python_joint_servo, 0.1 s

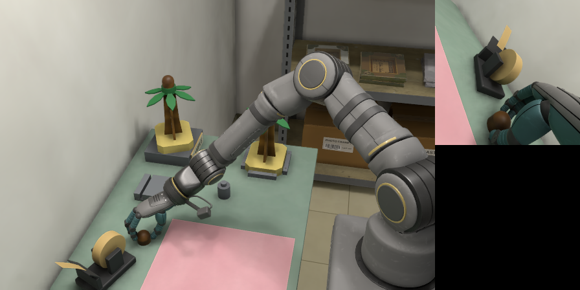R joints 51 64 38 96 80 16 -146, 582 -53 779, 27 15 -95, 82 48 31, 28, tips 13 17 105, 18 58 105, 3 57 106. Torso joints 530. Base. Camera 205 640 1586, 22 -78 -59, -97 -25 -3
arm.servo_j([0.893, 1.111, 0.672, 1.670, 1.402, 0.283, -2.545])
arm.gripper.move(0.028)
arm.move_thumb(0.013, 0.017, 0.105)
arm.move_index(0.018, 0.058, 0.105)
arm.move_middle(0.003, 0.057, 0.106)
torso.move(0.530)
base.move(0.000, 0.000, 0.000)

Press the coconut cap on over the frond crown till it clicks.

arm.servo_j([0.894, 1.121, 0.673, 1.665, 1.405, 0.282, -2.555])
arm.gripper.move(0.012)
arm.move_thumb(0.013, 0.021, 0.104)
arm.move_index(0.018, 0.054, 0.105)
arm.move_middle(0.003, 0.054, 0.106)
